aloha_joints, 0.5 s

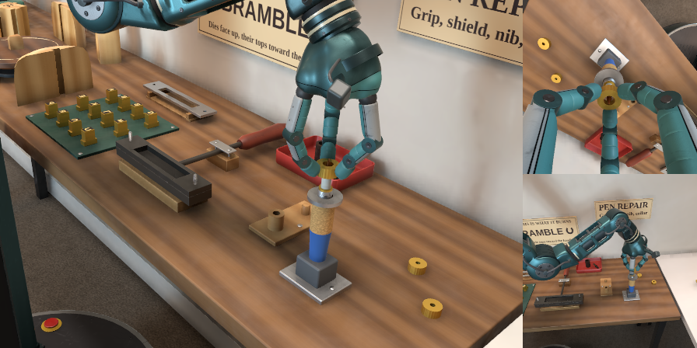R joints 13 26 89 -7 -76 -171, 567 -127 181, 0 0 -100, -92 40 0, 23, tips 0 -20 152, 16 9 152, -18 10 152. Torso joints 771. Base. Camera 622 -767 507, -18 86 -48, 97 23 5
[0.230, 0.455, 1.550, -0.118, -1.318, -2.977, 0.15, 0.000, -0.020, 0.152, 0.016, 0.009, 0.152, -0.018, 0.010, 0.152, 0.771, 0.000, 0.000, 0.000]

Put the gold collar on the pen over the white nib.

[0.231, 0.444, 1.517, -0.119, -1.273, -2.972, 0.05, 0.000, -0.010, 0.148, 0.003, 0.001, 0.145, -0.006, 0.002, 0.145, 0.771, 0.000, 0.000, 0.000]
